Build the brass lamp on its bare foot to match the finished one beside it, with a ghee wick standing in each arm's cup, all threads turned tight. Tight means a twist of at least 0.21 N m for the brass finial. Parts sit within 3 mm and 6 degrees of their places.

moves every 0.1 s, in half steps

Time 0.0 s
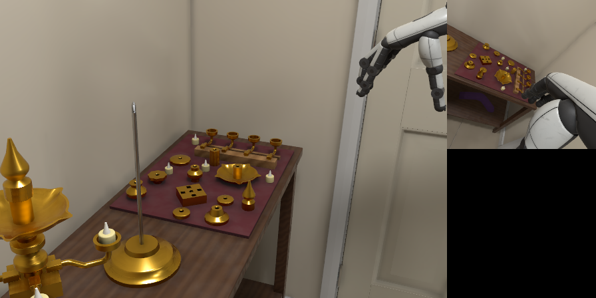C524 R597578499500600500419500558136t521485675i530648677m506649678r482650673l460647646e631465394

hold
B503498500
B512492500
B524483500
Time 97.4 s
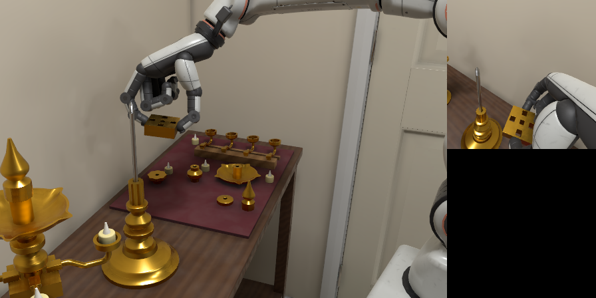C524 R473585471495593463401500513034t521528666i523601659m509564589r486561579l469559572e600523446

R485408447500522500500
R486412449500520500500
R487416450498518501500
R491432462498516501500
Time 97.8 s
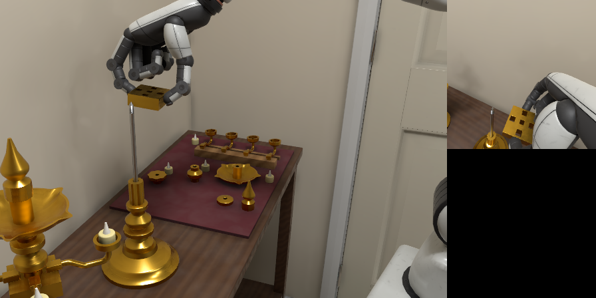C524 R469566460489593464404500528034t521528666i523601659m509564589r486561579l469559572e604522442

R495450473500510500500
R497472486500504500500t505524494
R500488496
hold
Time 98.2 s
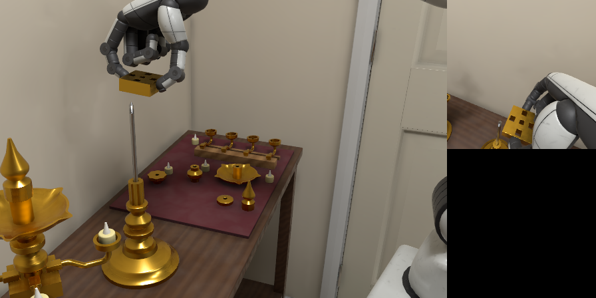C524 R467560456488593465406500533033t523528666i523601659m509564589r486561579l469559572e604522441

hold
hold
hold
R504496503500502500500
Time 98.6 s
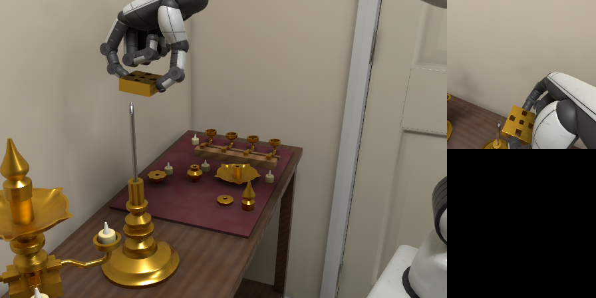C524 R467560456488593465406500533033t523528666i523601659m509564589r486561579l469559572e604522441

hold
R505494502
hold
hold
hold
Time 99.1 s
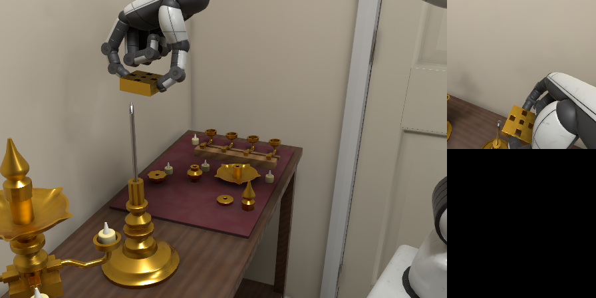C524 R468560456487593465406500534033t523528666i523601659m509564589r486561579l469559572e604522441

R495496478499498498500
R488498457497498495500
R483500448496498493500
R485502456497498495500
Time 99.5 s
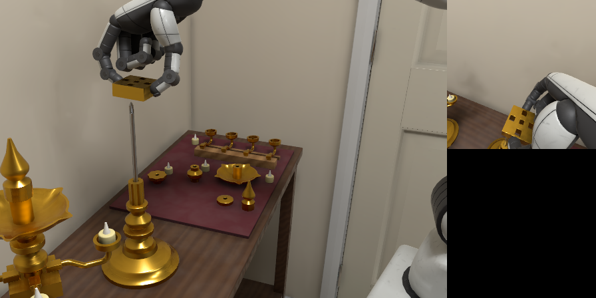C524 R465561449491592463406504533033t523528666i523601659m509564589r486561579l469559572e601523441

R492506473
R500514491
R503524501
R504532503498498501500
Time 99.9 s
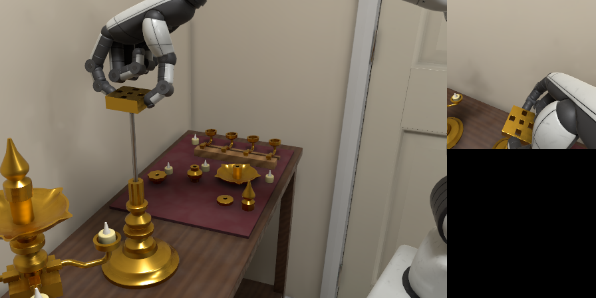C524 R464565445492592463405505532034t523528666i523601659m509564589r486561579l469559572e601523441

R504556503
R504578503
R503594501500502500500t501524494
R503596501
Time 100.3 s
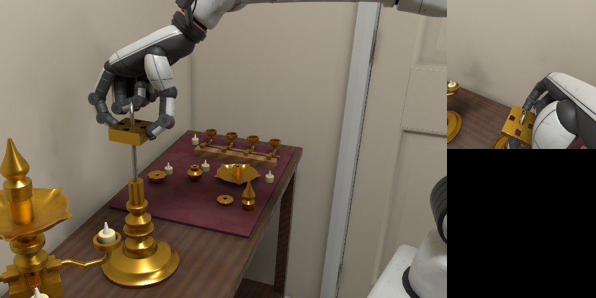C524 R464582445493592462405506531034t523528666i523601658m509564589r486561579l469559572e602523441

R503586501
R503574501
R504548503
R504528503
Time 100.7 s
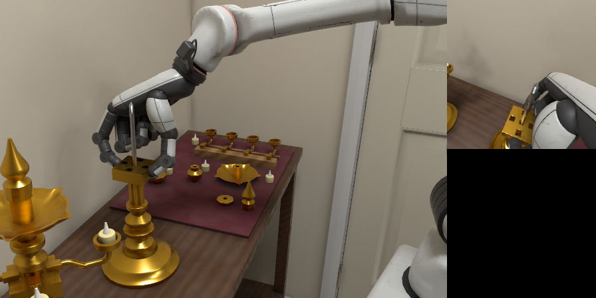C524 R464599445493592462405506532034t522528666i523601658m509564589r486561579l469559572e600523441

R503508501
hold
hold
Rt502518496i502486496
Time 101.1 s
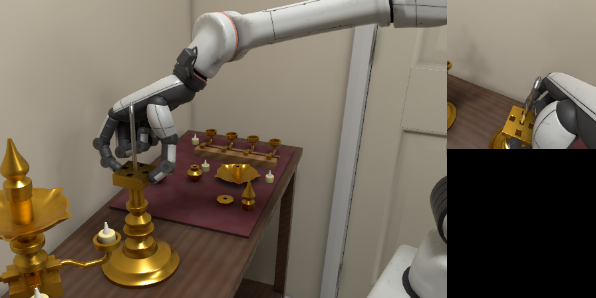C524 R464600445492592462405505532034t522527666i523601658m509564589r486561579l469559572e600523441

Rt501506499i501495499
Rt500499501i500500501
R503494501t499499502i499501503
R503492501t499498504i499501504
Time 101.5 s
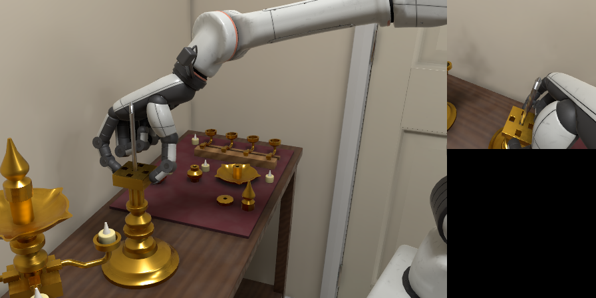C524 R464599445492592462405505532037t521525668i522603661m509564589r486561579l469559572e600523441

R504488503t499498506i499501505
R506482511t500498507i499502506
R508472519t500499504i499502506
R510462522t501500499i500501503
